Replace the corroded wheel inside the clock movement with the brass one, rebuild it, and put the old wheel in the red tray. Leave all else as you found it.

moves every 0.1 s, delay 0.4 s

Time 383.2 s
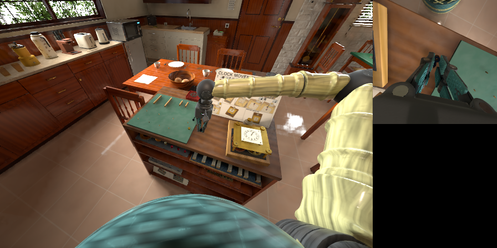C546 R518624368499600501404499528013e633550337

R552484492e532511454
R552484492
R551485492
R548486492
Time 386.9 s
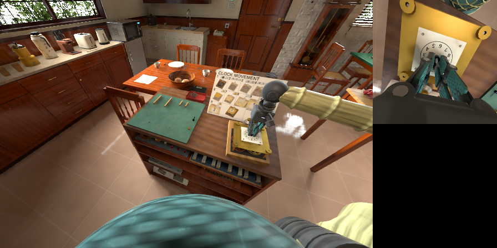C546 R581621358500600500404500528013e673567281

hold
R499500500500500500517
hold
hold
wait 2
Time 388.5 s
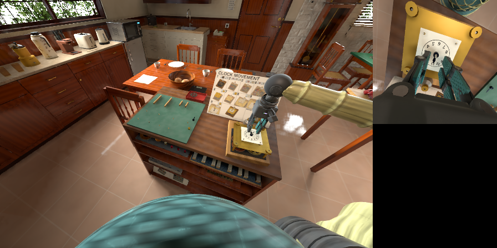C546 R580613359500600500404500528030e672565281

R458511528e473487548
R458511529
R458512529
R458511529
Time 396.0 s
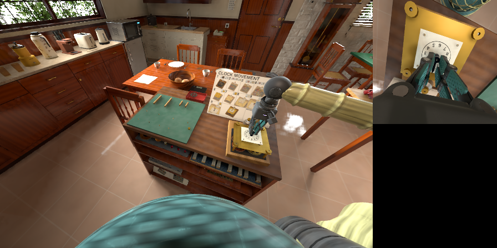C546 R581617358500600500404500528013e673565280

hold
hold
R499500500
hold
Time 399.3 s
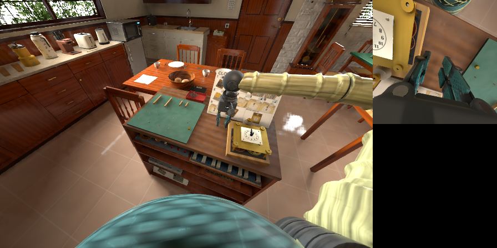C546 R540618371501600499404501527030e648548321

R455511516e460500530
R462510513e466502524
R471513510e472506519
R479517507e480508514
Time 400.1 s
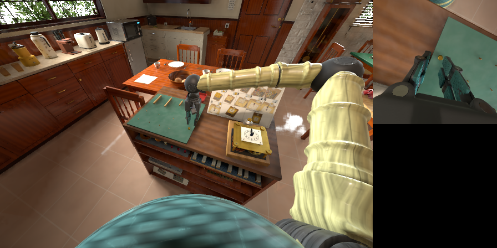C546 R501628384501600499404501527030e613545350

R500500500
hold
hold
hold
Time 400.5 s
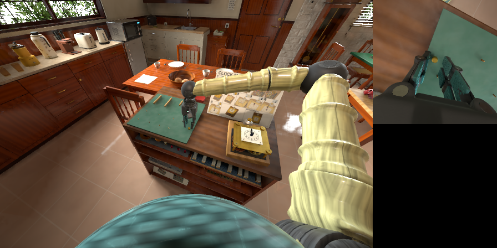C546 R498636385500600499404500527030e610549353

hold
R500500500
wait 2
R500501499
R500510499
R500519498
R499518499e499511503
R499511500
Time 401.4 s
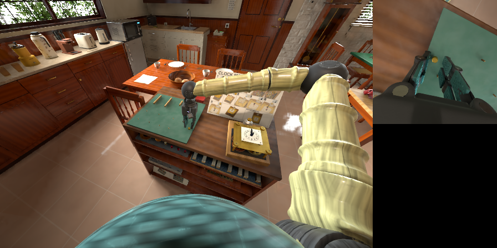C546 R498636385500600500404500527030e610549353

R500505499
R500502499
hold
hold
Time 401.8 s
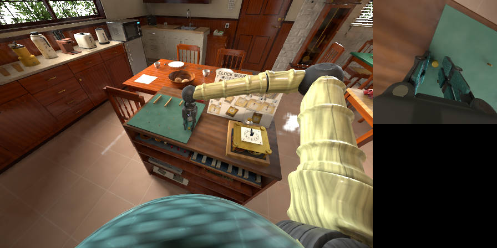C546 R498642385500600500404500527030e610551353

R499499500500500500478
hold
hold
R500500500
hold
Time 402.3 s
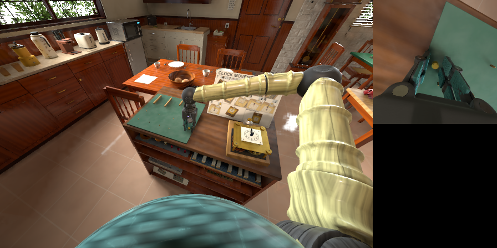C546 R498644385500600500404500527030e610552354

hold
hold
hold
R500489500
R501478499
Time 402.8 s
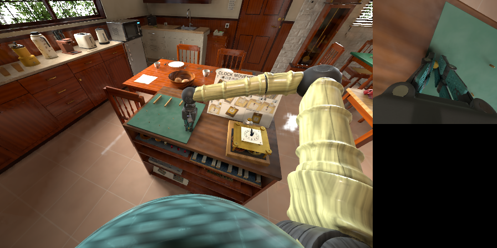C546 R498643385500600500404500527011e610552354

R508470496e511487491
R518470492e521489485
R532475488e531491478
R542481484e541495471
R547484482e543498467
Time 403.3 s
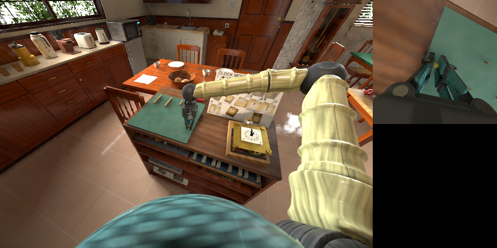C546 R499637385500600500404500527011e610550353

R548484482e544500464
R547484481e542502462
R548484481e542504459
R548485481e539506458
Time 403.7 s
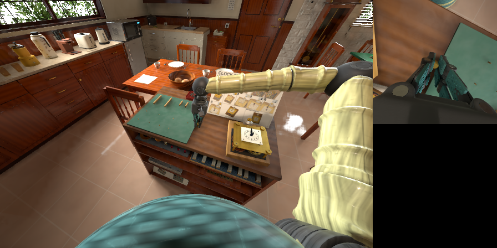C546 R514627379499600500404499527011e623546343

R548484481e536508457
R548484482e535511455
R548484482e534514453
R548485481e530516453
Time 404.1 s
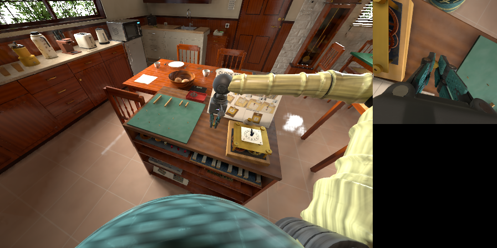C546 R535620371499600500404499527011e643547326

R547485481e527517453
R544485483e523518456
R539488485
R531495488
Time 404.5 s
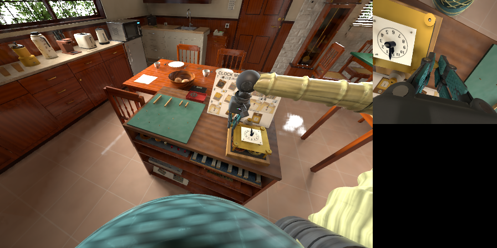C546 R556613363499600500404499527011e659552306

R523502492
R513511495
R506517497
R502512499
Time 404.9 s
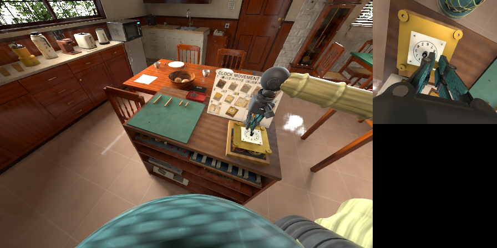C546 R574608356499600500404499528011e670560286

R500503500
hold
hold
hold
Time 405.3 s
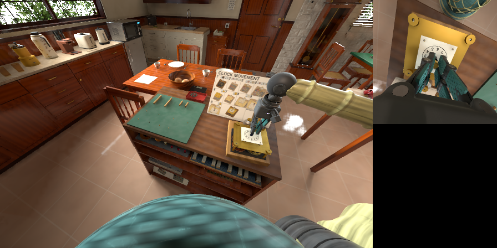C546 R580613354500600500404500528011e673565279

hold
hold
R498499500
hold
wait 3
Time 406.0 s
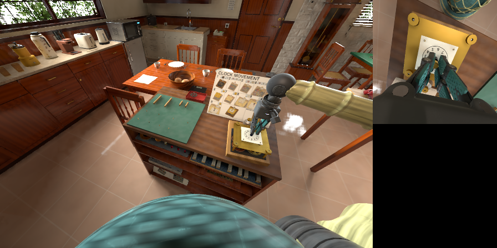C546 R580613355500600500404500528011e673565279

R500501500
R500502500
R499503500
R499504500
R499504500
R500504499
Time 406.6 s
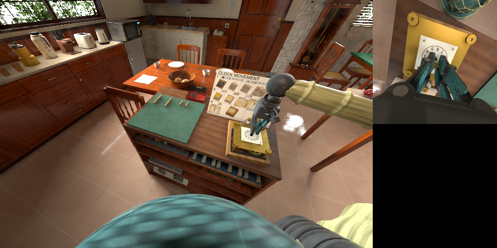C546 R580613355500600500404500527011e673565279

R500505499
R499505500
R499505500
R499506500
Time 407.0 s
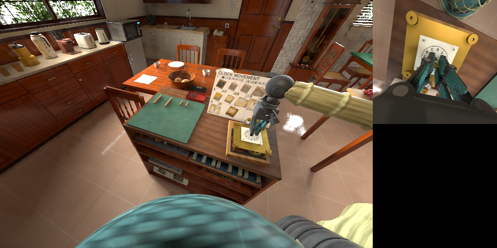C546 R580615355500600500404500528011e673565279

R500508500500499500500
R499509500
R500500500500500500500
hold
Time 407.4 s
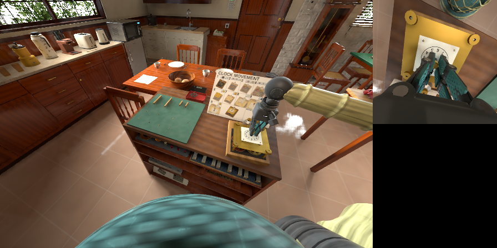C546 R580616355500600500404500527011e673565279

R499500500
hold
hold
hold
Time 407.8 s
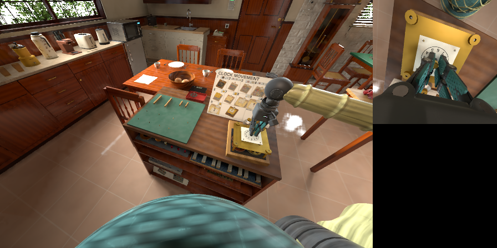C546 R580616355500600500404500527011e673565279

R499499500
R499498500
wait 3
R499499500
hold
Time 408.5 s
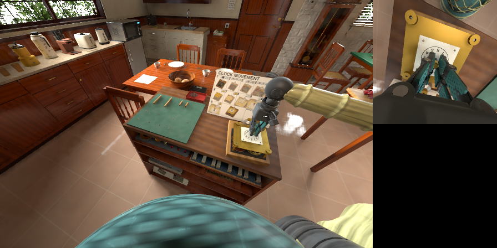C546 R580616355500600500404500527011e673566279

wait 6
R499499500500500500529
hold
R499498500
hold
R500499499
hold
R499497500
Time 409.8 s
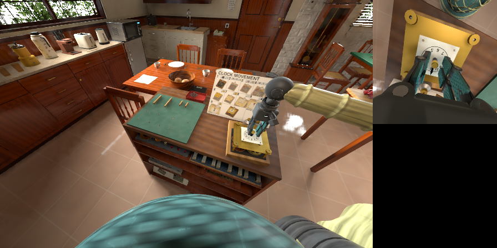C546 R580616355500600500404499527040e673565279

R499488500
R499479498500500499540
R497471491
R494467483
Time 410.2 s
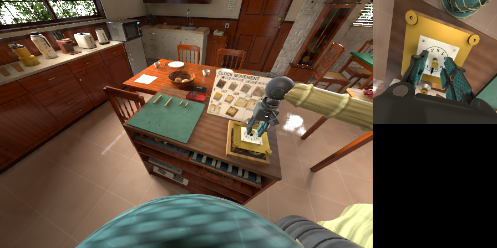C546 R580616355500600500404500527040e673566279

R491470471
R489476463
R489481464
R491485471
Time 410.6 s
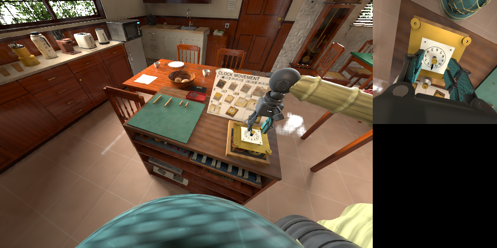C546 R579606352500600501404500527069e673564278

R494490480
R496494487
R498497494
hold
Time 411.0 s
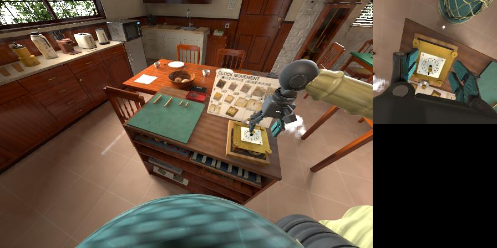C546 R575596338500600501404500527080e674563275

hold
hold
hold
hold
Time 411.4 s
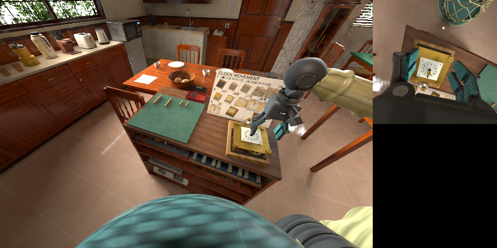C546 R574593333500600501404500527080e675564273

hold
hold
hold
hold
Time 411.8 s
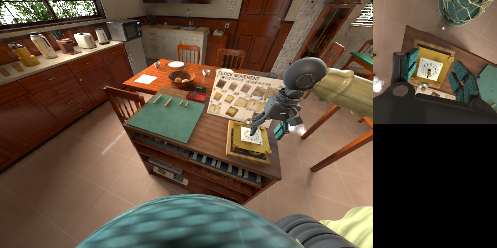C546 R574593333500600500404500527080e675563273

hold
hold
hold
hold
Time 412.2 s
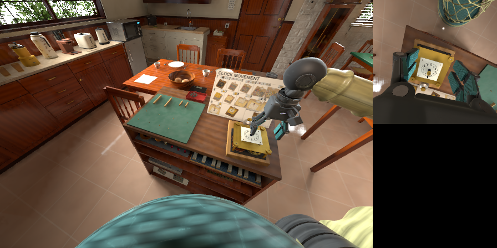C546 R574593333500600500404500527080e675563273

done
